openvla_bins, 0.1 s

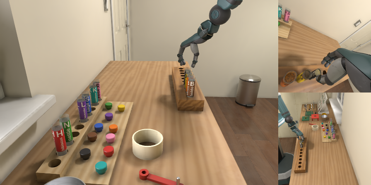R 217 -129 922, 2 92 39, -67 -28 69, 39, tips 15 20 124, 24 74 125, 6 74 125. Base. Camera 394, -1 -92 -39

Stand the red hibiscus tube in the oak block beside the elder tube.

116 131 116 128 119 125 103 128 128 128 128 128 128 128 128 128 128 128 128
